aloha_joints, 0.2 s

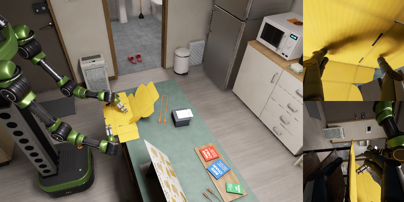R joints 26 18 62 44 -105 -116, 508 -212 847, -5 100 0, 0 0 100, 51, tips 0 -35 145, 12 33 146, -12 33 147. L joints -34 32 66 -47 -110 -44, 640 -5 866, 44 12 -89, -24 97 1, 122, tips 0 69 147, 12 -70 147, -12 -70 148. Torso joints 613. Base. Camera 598 -1238 2064, 17 70 -69, 97 -25 -2
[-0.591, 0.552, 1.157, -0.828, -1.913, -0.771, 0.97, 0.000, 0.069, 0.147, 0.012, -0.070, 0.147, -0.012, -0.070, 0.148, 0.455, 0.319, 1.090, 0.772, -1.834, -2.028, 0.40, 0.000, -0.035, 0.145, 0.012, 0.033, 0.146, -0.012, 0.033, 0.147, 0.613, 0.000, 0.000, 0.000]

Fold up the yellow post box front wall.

[-0.595, 0.669, 0.991, -0.777, -1.850, -0.868, 0.83, 0.000, 0.057, 0.149, 0.012, -0.058, 0.149, -0.012, -0.059, 0.150, 0.447, 0.301, 1.126, 0.779, -1.841, -2.011, 0.43, 0.000, -0.036, 0.145, 0.012, 0.036, 0.146, -0.012, 0.035, 0.146, 0.613, 0.000, 0.000, 0.000]
